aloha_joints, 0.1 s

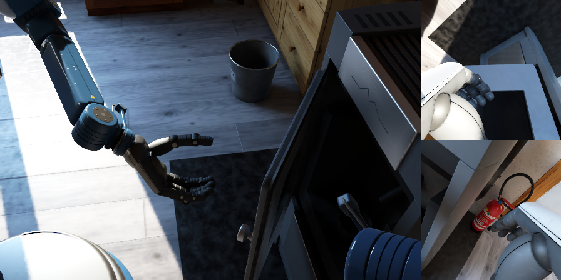R joints 52 52 -59 105 -140 70 -130, 779 -294 790, 0 0 -100, 100 0 0, 136, tips 21 -15 175, 30 148 177, 6 149 178, -18 150 173, -40 147 146. L joints 7 49 -66 128 -29 -54 -83, 531 150 671, 100 -8 3, 0 35 94, 93, tips 22 -10 177, 30 -124 178, 6 -124 178, -18 -125 173, -39 -127 155. Torso joints 298. Camera 432 -455 1431, 12 66 -74, 99 -16 2
[0.116, 0.863, -1.148, 2.226, -0.511, -0.940, -1.448, 0.68, 0.022, -0.010, 0.177, 0.030, -0.124, 0.178, 0.006, -0.124, 0.178, -0.018, -0.125, 0.173, -0.039, -0.127, 0.155, 0.902, 0.901, -1.031, 1.829, -2.439, 1.214, -2.272, 1.00, 0.021, -0.015, 0.175, 0.030, 0.148, 0.177, 0.006, 0.149, 0.178, -0.018, 0.150, 0.173, -0.040, 0.147, 0.146, 0.298]

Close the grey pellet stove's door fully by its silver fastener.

[0.193, 0.825, -1.260, 2.172, -0.526, -0.950, -1.688, 0.68, 0.022, -0.009, 0.177, 0.030, -0.124, 0.178, 0.006, -0.124, 0.178, -0.018, -0.125, 0.173, -0.039, -0.127, 0.154, 0.902, 0.901, -1.031, 1.829, -2.438, 1.213, -2.272, 1.00, 0.021, -0.015, 0.175, 0.030, 0.148, 0.177, 0.006, 0.149, 0.178, -0.018, 0.150, 0.173, -0.040, 0.147, 0.146, 0.298]
